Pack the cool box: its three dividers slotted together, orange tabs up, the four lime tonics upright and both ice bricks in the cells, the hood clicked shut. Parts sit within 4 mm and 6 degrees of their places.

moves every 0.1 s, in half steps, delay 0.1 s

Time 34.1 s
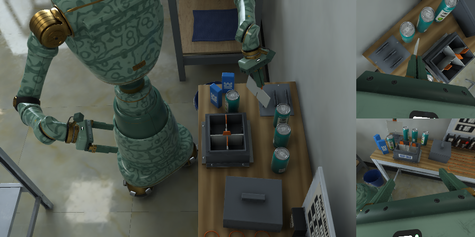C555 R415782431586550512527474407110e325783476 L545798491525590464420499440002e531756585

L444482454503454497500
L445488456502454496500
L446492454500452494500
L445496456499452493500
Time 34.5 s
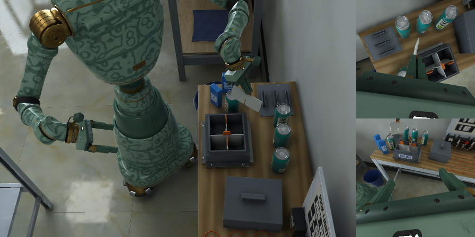C555 R415782431586550512527474407110e325783476 L533794481538590477445502416002e529759565

L444498454497454491500
L444500454496454490500
L446500457495456488500
L450500461492460488500
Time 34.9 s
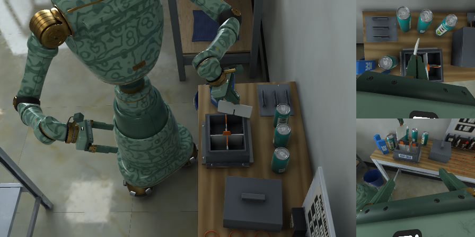C555 R415782431586550512527474407110e325783476 L521794470550586491478503403002e520760544

L461500470493470490500
L474500481496480493500e480480461
L486500491497490497500e495480480
L496500498499496501500
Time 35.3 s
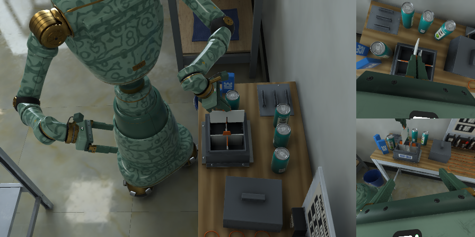C555 R415782431586550512527474407110e325783476 L514795464557582499498500400002e512758531

hold
hold
L501512501
L501526501
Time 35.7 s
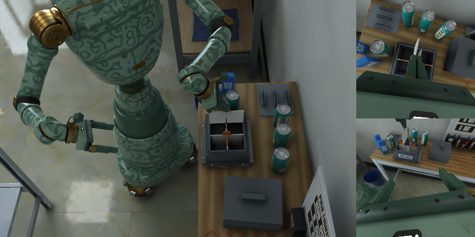C555 R415782431586550512527474407110e325783476 L513795464556583499499500400002e512757530

L501538501
L499542501
L499536501
L499530501
